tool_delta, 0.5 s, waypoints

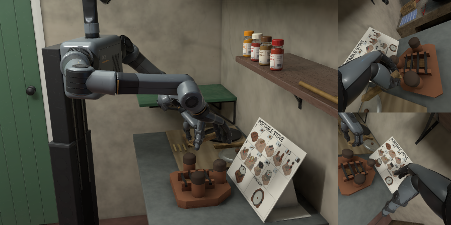R 130 530 1296, 0 100 0, 80 0 61, 96, tips 17 -13 122, 29 106 123, 6 107 125, -18 107 121. L 88 657 1627, 1 100 0, -70 1 71, 16, tips 16 -30 123, 25 -63 124, 6 -64 124, -13 -42 57. Base. Camera 845, -1 31 95, 100 3 0

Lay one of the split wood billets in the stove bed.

R500500500t500500500i500500500m500500500r500500500 L601499509500501559485t503475490i499513496m500511496r500501500 B500500500
